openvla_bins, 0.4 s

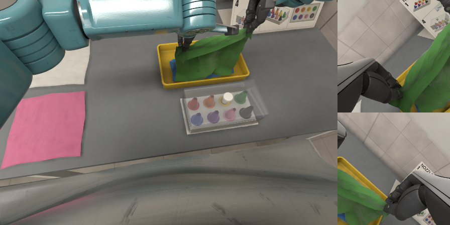R 233 -254 473, -1 35 94, -14 -93 35, 0, tips 16 34 124, 22 46 124, 5 44 124. L 47 -208 504, -1 35 94, 14 93 -35, 0, tips 16 -38 125, 21 -50 126, 5 -48 125. Base. Head -9 66. Camera 546, 0 -41 -91

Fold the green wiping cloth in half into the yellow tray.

127 123 140 130 128 128 0 128 128 128 128 128 128 128 128 128 126 122 141 130 128 128 0 128 128 128 128 128 128 128 128 128 128 128 128 128 128
